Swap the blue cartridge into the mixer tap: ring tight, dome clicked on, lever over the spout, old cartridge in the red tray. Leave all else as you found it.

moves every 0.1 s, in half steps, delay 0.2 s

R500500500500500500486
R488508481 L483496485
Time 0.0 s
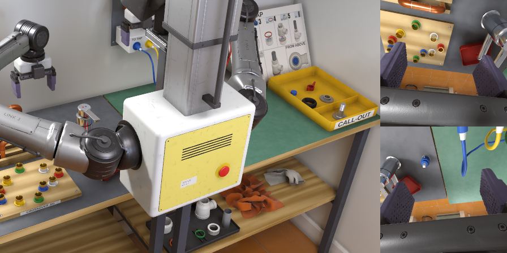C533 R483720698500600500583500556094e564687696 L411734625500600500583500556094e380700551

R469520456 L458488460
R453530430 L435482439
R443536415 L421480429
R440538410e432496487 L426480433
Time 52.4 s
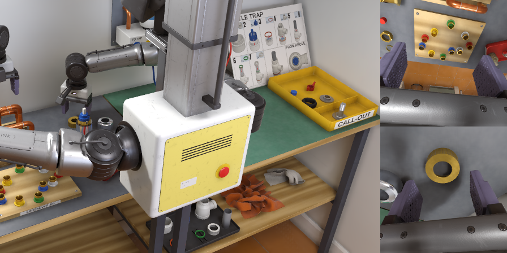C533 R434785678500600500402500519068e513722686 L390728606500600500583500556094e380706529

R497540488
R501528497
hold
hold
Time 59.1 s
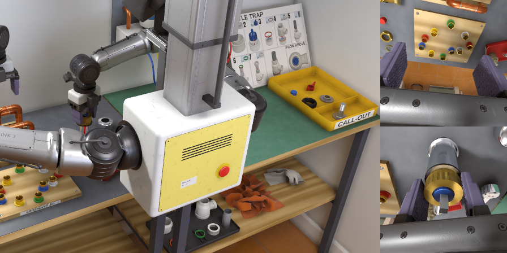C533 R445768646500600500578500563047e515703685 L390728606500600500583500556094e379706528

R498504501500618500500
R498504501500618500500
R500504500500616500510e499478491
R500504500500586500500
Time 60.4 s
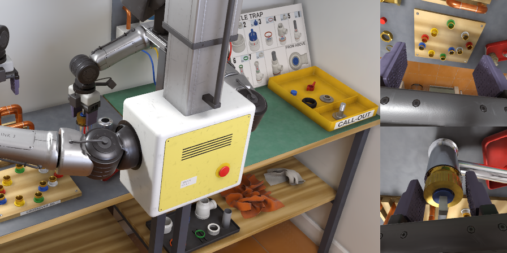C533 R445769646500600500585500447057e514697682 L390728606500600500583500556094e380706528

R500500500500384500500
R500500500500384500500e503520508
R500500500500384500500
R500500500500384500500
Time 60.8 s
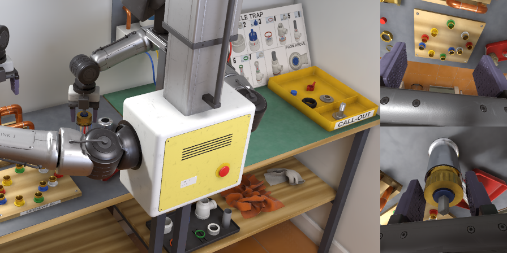C533 R445769646500600500595500532057e515702684 L390728606500600500583500556094e380706528

R500500500500384500500e500516504
R500500500500384500500
R500500500500384500500
R500500500500384500500e499512503
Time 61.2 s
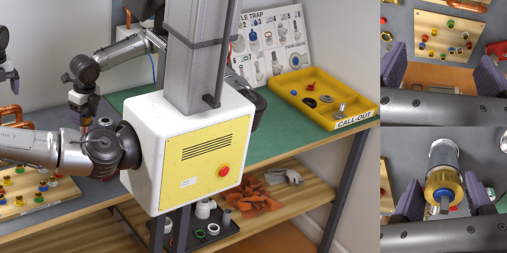C533 R445769646500600500535500594057e515706686 L390728606500600500583500556094e380706528

R500500500502384499500
R500500500502384499500
R500500500500384500500e502512503
R500500500500384500500
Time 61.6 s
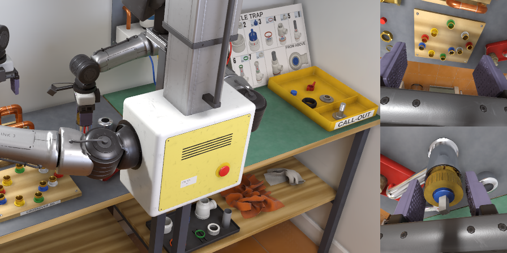C533 R445769646500600500450500587057e515709686 L390728606500600500583500556094e379706528

R500500500500384500500
R500500500500386500500e502512503
R500500500500386500500
R500502500500384500500e501506502
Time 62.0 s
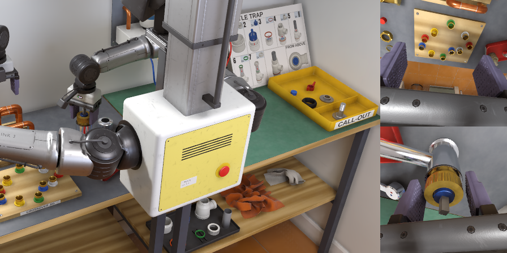C533 R445768646500600500401500517057e516712687 L390728606500600500583500556094e379706528

R500500500500384500500
R500498500500384500500
R500500500500384500500e501510502
R500500500500384500500
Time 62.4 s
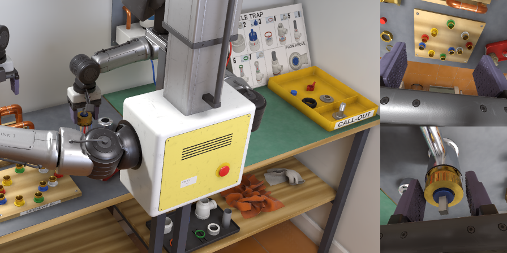C533 R445768646500600500425500434057e516714687 L390728606500600500583500556094e379706528

R500500500500384500500e500504500
R500500500500386500500
R500500500500392500478
R500500500500432500500
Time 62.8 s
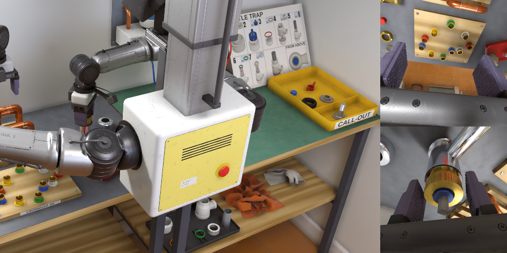C533 R445768646500600500503500400057e516716687 L390728606500600500583500556094e379706528

hold
hold
R500500500500500500500
hold
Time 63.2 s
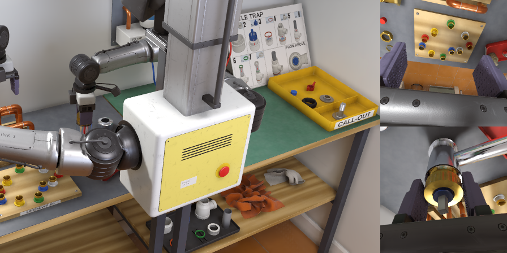C533 R445768646500600500532500405047e516717688 L390728606500600500583500556094e380706528

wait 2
R500500500500550500500e499488498
R500502500500598500500
R500502500500614500500
R500502500500616500500e499492498
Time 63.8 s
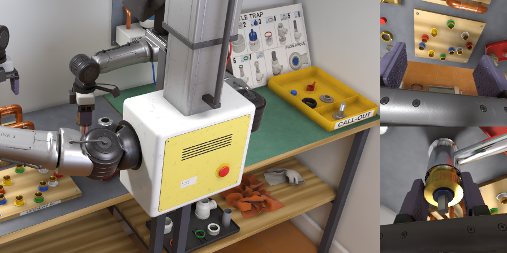C533 R445768646500600500507500400046e516715687 L390728606500600500583500556094e380706528

R500502500500616500500
R500502500500616500500
R500502500500616500500e499490498
R500502500500616500500
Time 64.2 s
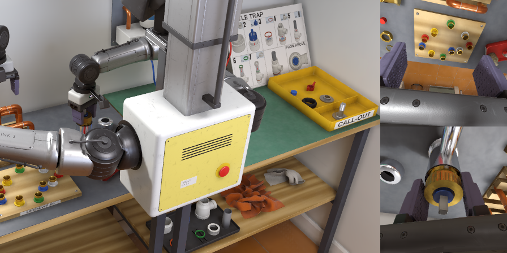C533 R445768646500600500428500431046e516714687 L390728606500600500583500556094e380706528

R500502500500616500500
R500502500500616500500e498488497
R500502500500616500500
R500502500500616500500
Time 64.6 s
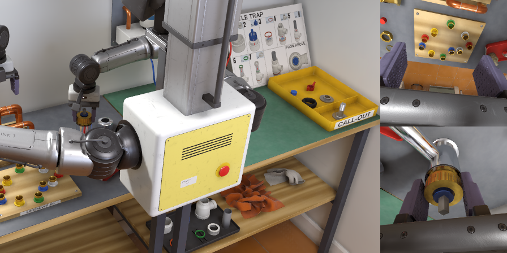C533 R445769646500600500401500512046e516711687 L390728606500600500583500556094e379706528

R500502500500616500500e498488497
R500502500500616500500
R500502500500616500500
R500502500500616500500e497486495
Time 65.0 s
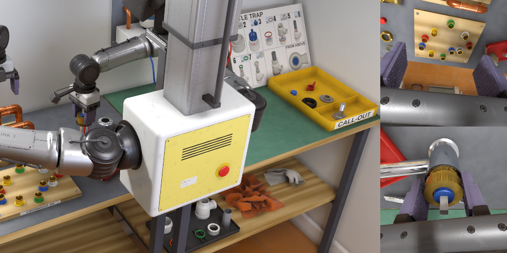C533 R445769646500600500446500584046e516709686 L390728606500600500583500556094e379706528

R500502500500616500500
R500502500500616500500
R500500500500616500500e500482496
R500500500500616500500
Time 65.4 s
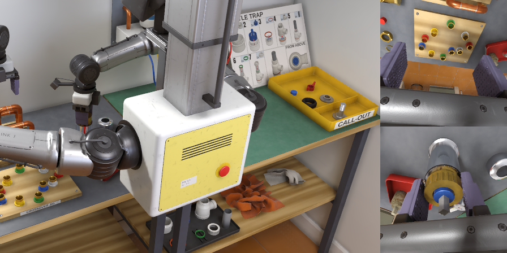C533 R445769646500600500531500595046e515706686 L390728606500600500583500556094e379706528

R500502500500616500500
R500500500500616500500e497480492
R500500500500616500500
R500500500500616500500
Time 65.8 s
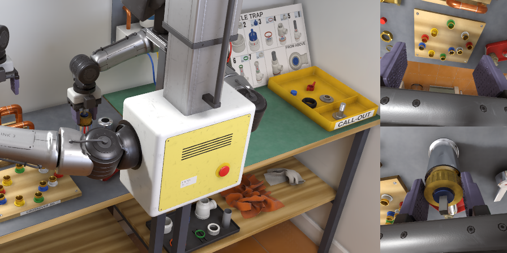C533 R445769646500600500593500536046e515702684 L390728606500600500583500556094e379706528

R500500500500616500500e496478491
R500500500500608500510
R500500500500566500500
R500500500500524500500
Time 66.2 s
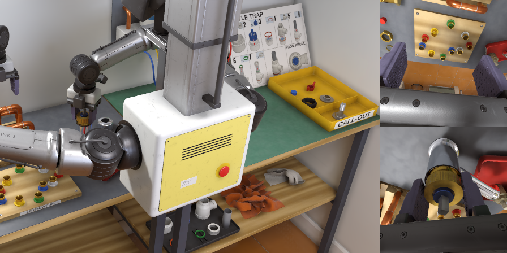C533 R445769646500600500588500452046e514698682 L390728606500600500583500556094e380706528

hold
hold
hold
hold
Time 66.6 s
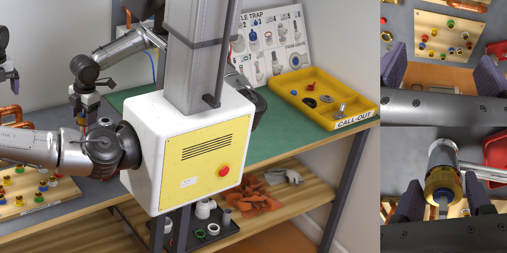C533 R445769646500600500576500435056e514697682 L390728606500600500583500556094e380706528

hold
R500500500500450500500e498506501
R500500500500400500500
R500500500500386500500
R500502500500386500500e499520506
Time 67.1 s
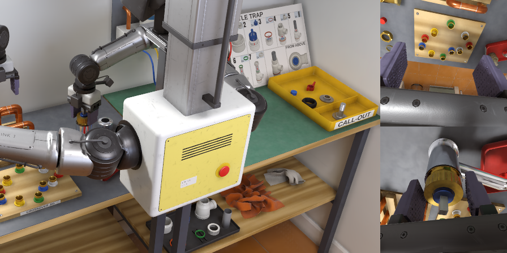C533 R445769646500600500595500467056e515699683 L390728606500600500583500556094e379706528

R500502500500384500500
R500500500500384500500
R500500500500384500500e500516504
R500500500500384500500
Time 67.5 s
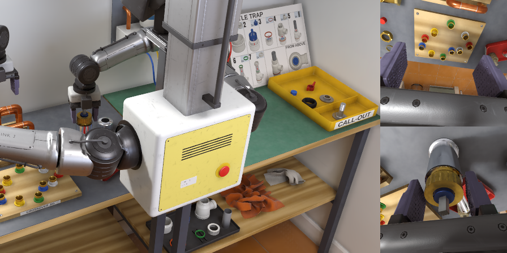C533 R445769646500600500585500552056e515704685 L390728606500600500583500556094e379706528

R500500500500384500500
R501500502500384500500e499512503
R500500500500384500500
R500500500500384500500
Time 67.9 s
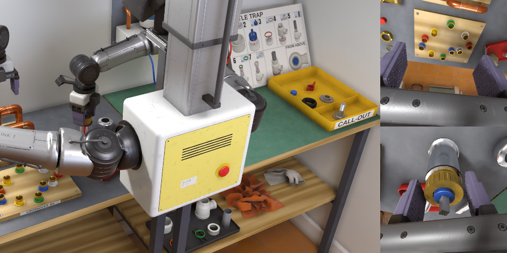C533 R445769646500600500514500599056e515707686 L390728606500600500583500556094e380706528

R500502500500384500500e499516503
R500500500500384500500
R500500500500384500500e501508502
R500500500500384500500
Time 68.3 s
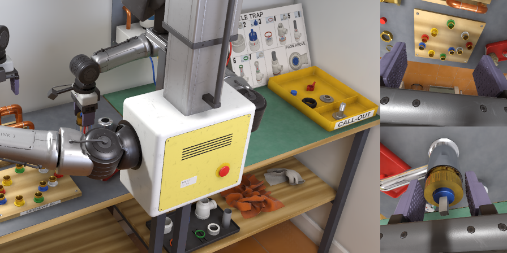C533 R445769646500600500432500573056e516711687 L390728606500600500583500556094e379706528

R500500500501384502500
R500500500500386500500e501506502
R500500500500384500500
R499500498500384500500
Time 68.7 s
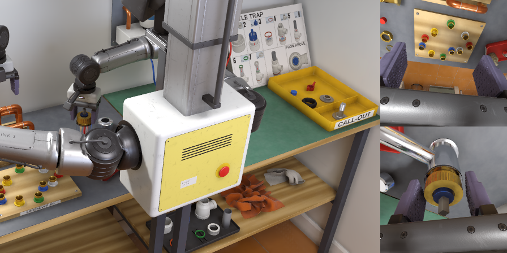C533 R445769646500600500400500494056e516713687 L390728606500600500583500556094e379706528

R500502500500386500500e497508499
R500500500500384500500
R500498500500384500500
R500500500500384500500e501508502
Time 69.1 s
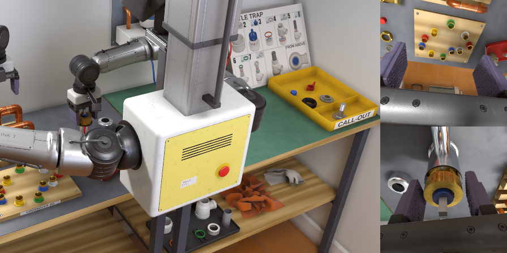C533 R445769646500600500441500419056e516715687 L390728606500600500583500556094e380706528

R500502500500384500500
R500500500500392500478
R500500500500434500500
R500500500500478500500
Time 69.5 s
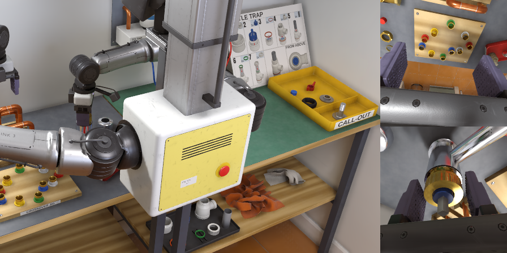C533 R445769646500600500523500403056e516717687 L390728606500600500583500556094e379706528

R500500500500496500500
hold
hold
hold
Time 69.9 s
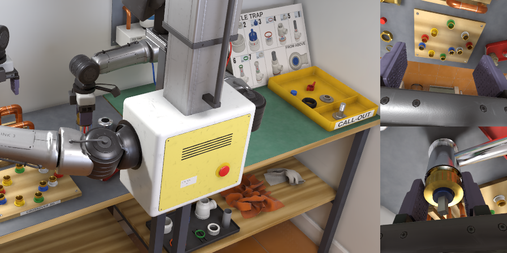C533 R445769646500600500533500406047e516717687 L390728606500600500583500556094e379706528

hold
R500500500500550500500e499490498
R500500500500598500500
R500500500500614500500
R500500500500616500500e499490498
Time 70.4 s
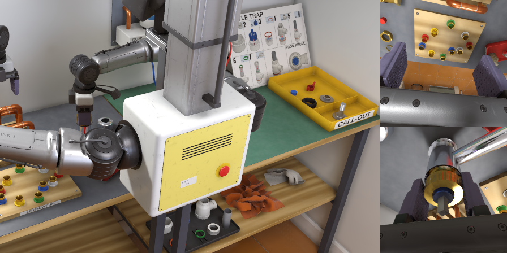C533 R445769646500600500497500400047e516716687 L390728606500600500583500556094e379706528

R500500500500616500500
R500500500500616500500
R500500500500616500500e503490501
R500500500500616500500
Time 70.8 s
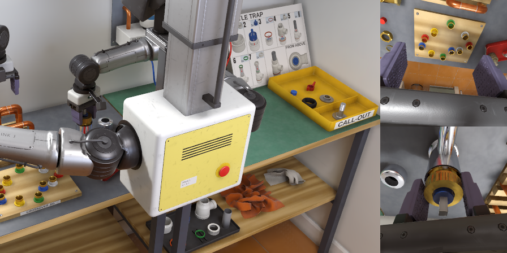C533 R445769646500600500421500439047e516715687 L390728606500600500583500556094e380706528

R500500500500616500500e498486497
R500500500500616500500
R500500500500616500500
R499500498500616500500e498488497
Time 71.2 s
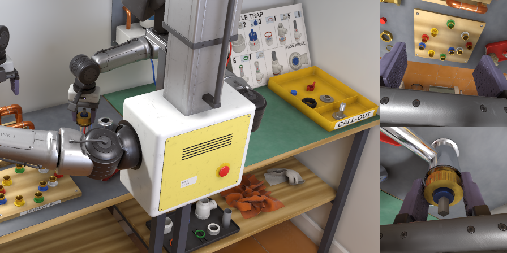C533 R445769647500600500403500523047e516712687 L390728606500600500583500556094e379706528

R499500498500616500500
R500500500500616500500
R500500500500616500500e498488497
R500500500500616500500
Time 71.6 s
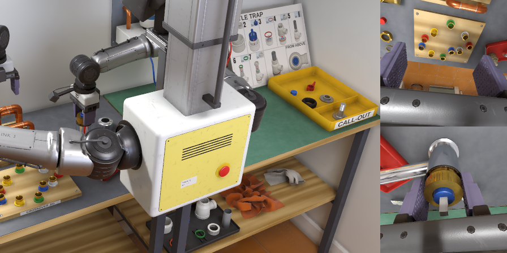C533 R445769646500600500456500590047e516710687 L390728606500600500583500556094e379706528

R500500500500616500500e496480493
R500500500500616500500
R500500500500616500500
R500500500500616500500
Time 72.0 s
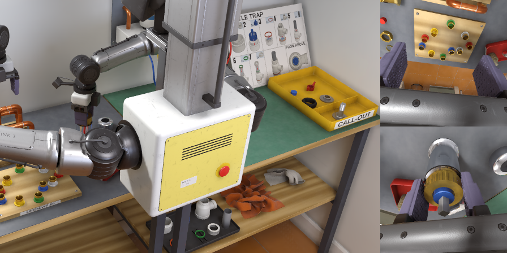C533 R445769646500600500541500591047e515706686 L390728606500600500583500556094e379706528

R500500500500616500500e498480494
R500500500500616500500
R500500500500616500500e497480492
R500500500500616500500
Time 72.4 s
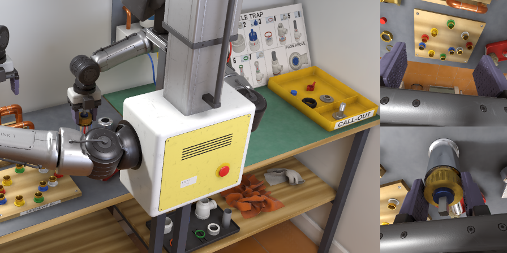C533 R445769646500600500597500526047e515703684 L390728606500600500583500556094e379706528

R500500500500616500500e496478491
R500500500500606500510
R500500500500566500500
R500500500500524500500
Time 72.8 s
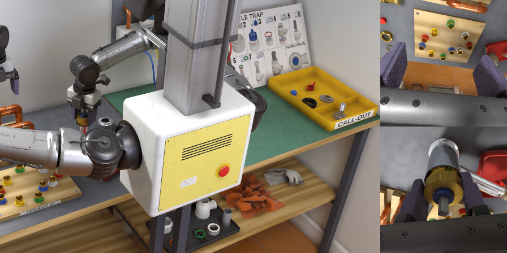C533 R445769646500600500583500444047e514698683 L390728606500600500583500556094e379706528

hold
hold
hold
R500500500500454500500
R500500500500408500500e502514506
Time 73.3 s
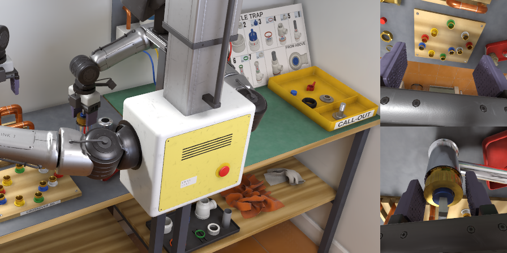C533 R445769646500600500576500435057e514698682 L390728606500600500583500556094e379706528

R500500500500392500500
R500500500500390500500
R500500500500390500500e502518506
R500500500499392498500
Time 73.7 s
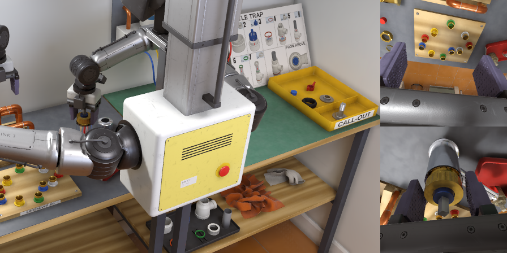C533 R445769646500600500600500495057e515702684 L390728606500600500583500556094e379706528

R500500500500392500500
R500500500500390500500e499514503
R500500500500390500500
R500500500500392500500
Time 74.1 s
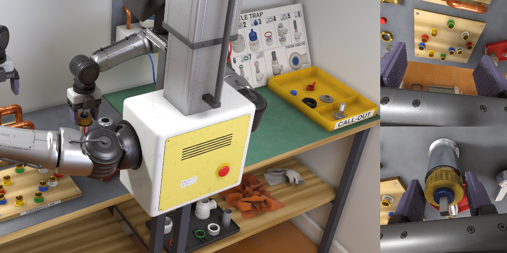C533 R445769646500600500571500571057e515706685 L390728606500600500583500556094e379706528

R501500502500392500500e502508503
R500500500500392500500
R500500500500390500500
R500500500500398500478
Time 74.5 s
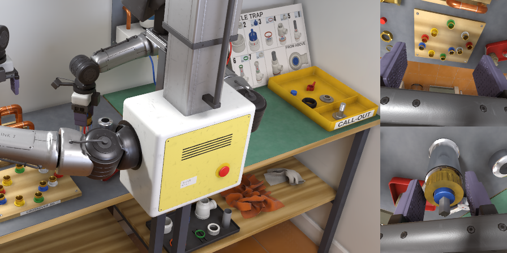C533 R445769646500600500496500600057e515708686 L390728606500600500583500556094e380706528

R500500500501438502500
hold
R500500500500496500500
hold
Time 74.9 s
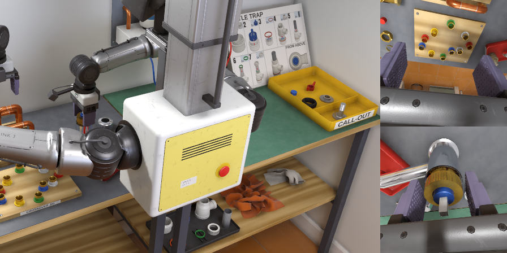C533 R445769646499600500441500580057e516711687 L390728606500600500583500556094e380706528

hold
hold
hold
R500500500500542500500e498488497
R500500500500584500500
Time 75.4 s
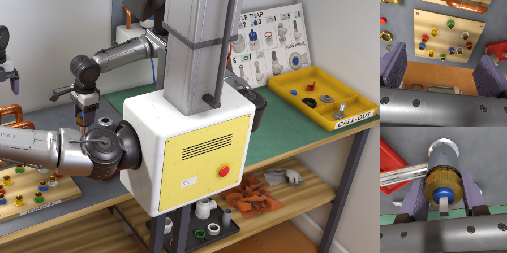C533 R445769646500600500440500580046e516711687 L390728606500600500583500556094e379706528

R500500500500598500500
R500500500500598500500e497486495
R500500500500598500500
R500500500500598500500
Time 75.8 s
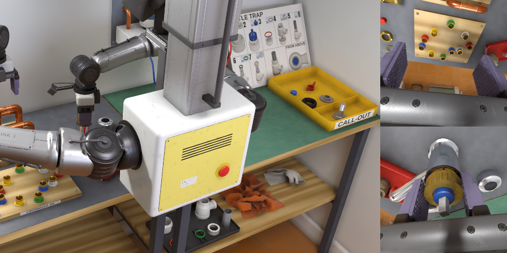C533 R445769646500600500495500600046e515708686 L390728606500600500583500556094e379706528

R500500500500598500500e497486495
R500500500500596500500
R500500500500580500500
R500500500500562500500
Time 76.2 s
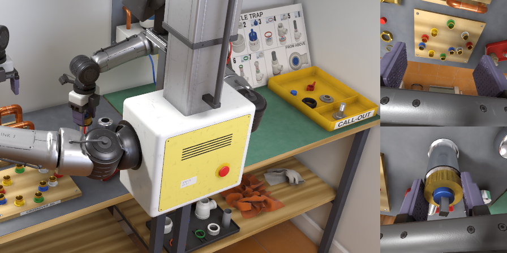C533 R445769646500600500564500577046e515705685 L390728606500600500583500556094e379706528

R500500500500556500500e501488497
R500500500500556500500
R500500500500558500500
R500500500500556500500
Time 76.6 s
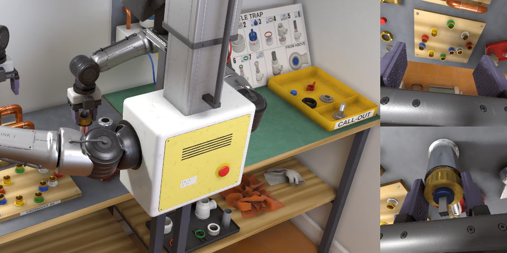C533 R445769646500600500592500539046e515703685 L390728606500600500583500556094e379706528

R498500501500540500500
hold
hold
hold
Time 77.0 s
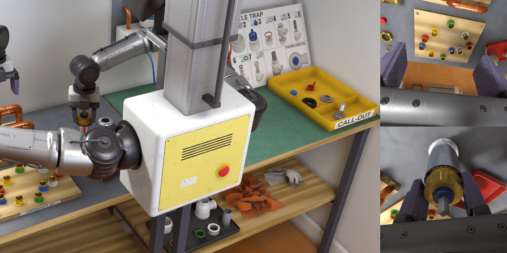C533 R445769646500600500599500510047e515703684 L390728606500600500583500556094e379706528

R500500500500524500500
R500500500500546500500e500486496
R500500500500554500500
R500498500500552500500
